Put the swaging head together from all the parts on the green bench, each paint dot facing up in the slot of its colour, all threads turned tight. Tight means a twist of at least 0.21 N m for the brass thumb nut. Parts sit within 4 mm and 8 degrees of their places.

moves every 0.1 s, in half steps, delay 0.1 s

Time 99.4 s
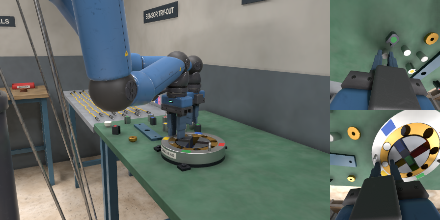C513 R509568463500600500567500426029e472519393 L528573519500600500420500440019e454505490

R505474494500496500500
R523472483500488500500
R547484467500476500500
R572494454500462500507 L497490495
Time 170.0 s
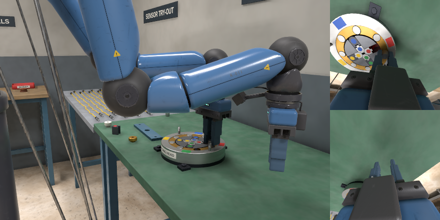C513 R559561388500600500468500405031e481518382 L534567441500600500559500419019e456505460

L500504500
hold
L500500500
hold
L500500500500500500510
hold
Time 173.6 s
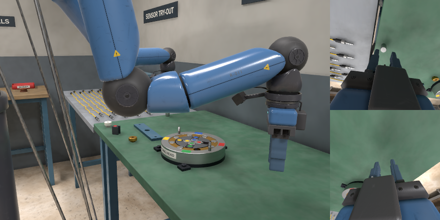C513 R559560388500600500468500405031e481518382 L504566571500600499552499414034e449499514

L500502500
hold
hold
hold
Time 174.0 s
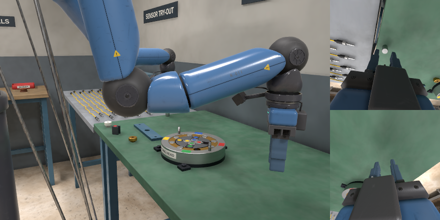C513 R559561388500600500468500405031e481518382 L504567571500600500552500415034e449498514

L500510500
L501520498
L501526498
L500526500500500500466
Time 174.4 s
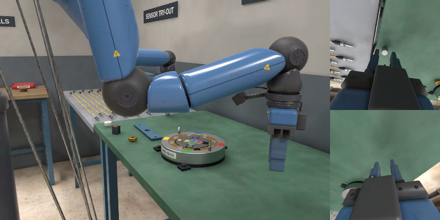C513 R559561388500600500468500405031e481518382 L504570571500600500552500415034e449498514

L502518501
L502508501
hold
hold
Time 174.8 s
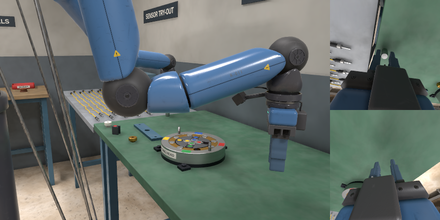C513 R559561388500600500468500405031e481518382 L504574571500600500552500415020e450496515

hold
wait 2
L500478494
L502456483500502500500
L504440459500504500500
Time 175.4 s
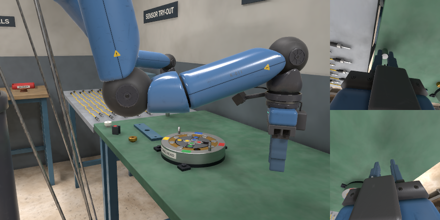C513 R559561388500600500468500405031e481518382 L504572571500600500552500415019e450497514

L508436430500504500500
L514458401500506500500
L517486380499508502500
L518498370499510502500
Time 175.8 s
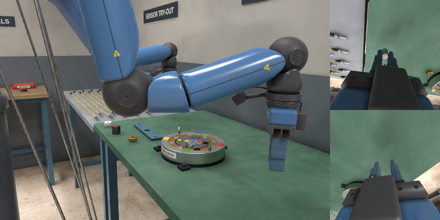C513 R559560388500600500468500405031e481518382 L506560557501600501549500413019e446505504

L518500367499510502500
L519502365499510502500
L519502365498510499500
L518500367498510499500
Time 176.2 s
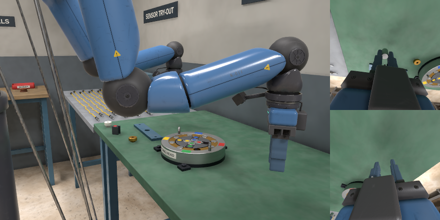C513 R559561388500600500468500405031e481518382 L510560528500600501542501409019e441512490

L518500367499508502500
L519500365499508502500
L519502365498510499500
L519502365498510499500
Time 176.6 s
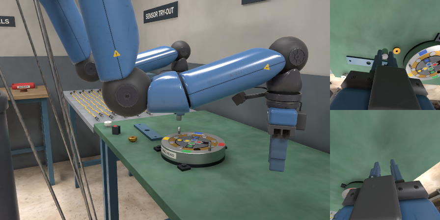C513 R559560388500600500468500405031e481518382 L514560499500600501536501407019e438514479

L519500365498510499500
L520500364499510502500
L519500365499508502500
L520498367498508499500
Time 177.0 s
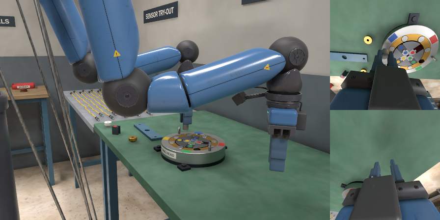C513 R559560388500600500468500405031e481518382 L518560470500600501529501404019e439514471

L518500373498510499500
L515500391498508499500
L511502417498506499500
L506506450
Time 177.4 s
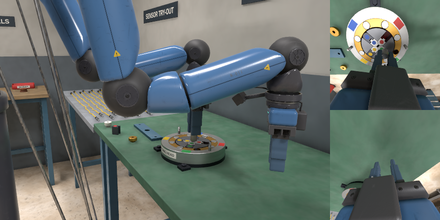C513 R559561388500600500468500405031e481518382 L522560443500600501523500403019e445511462

L504508474
hold
hold
L500500500
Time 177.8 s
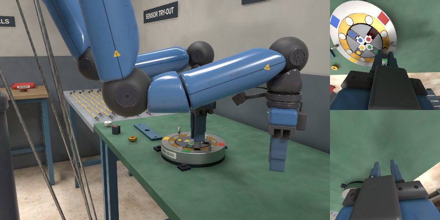C513 R559561388500600500468500405031e481518382 L523562436500600500522500402019e447510460

hold
hold
hold
L500502500
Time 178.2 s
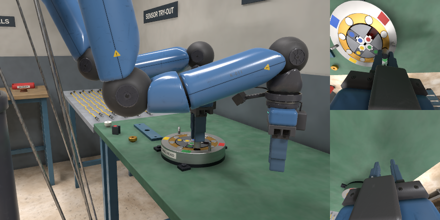C513 R559561388500600500468500405031e481518382 L523562436500600500522500402019e447510460

L497506500
L497512500
L498516499
L500520500
